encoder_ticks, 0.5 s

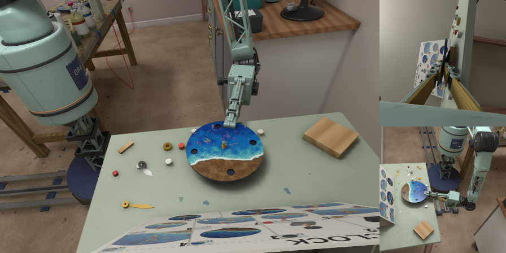R joints 5 79 86 -76 94 76, 718 -390 43, -34 -94 1, 0 -1 -100, 8. Torso joints 231. Camera 631 -841 493, -5 71 -70, 99 -3 -11
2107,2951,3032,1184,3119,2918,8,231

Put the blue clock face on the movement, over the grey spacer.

2106,2948,3035,1184,3114,2919,23,231
